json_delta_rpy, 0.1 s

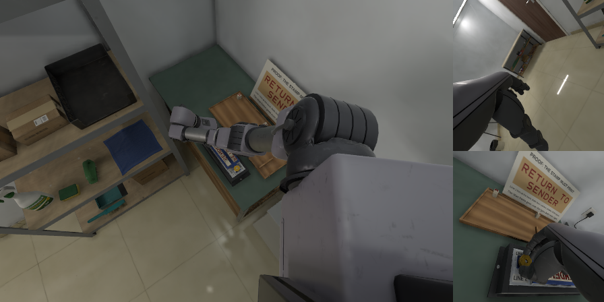R 312 -546 862, 0 0 -100, -94 -35 0, 21, tips 15 28 124, 22 64 125, 5 63 125, -12 43 55, -28 40 51. L 276 281 932, -1 34 -94, -92 -37 -13, 96, tips 15 12 123, 26 -105 124, 5 -106 125, -16 -106 122, -40 -102 103. Base. Head -83 66. Camera 167 -59 1751, 5 -40 -91, -99 -12 0

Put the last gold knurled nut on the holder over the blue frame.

{"right": {"position": {"x": 0.4, "y": -0.2, "z": 0.4}, "rotation": {"roll": -0.1, "pitch": 0.1, "yaw": -1.5}, "grip": 0.06}}
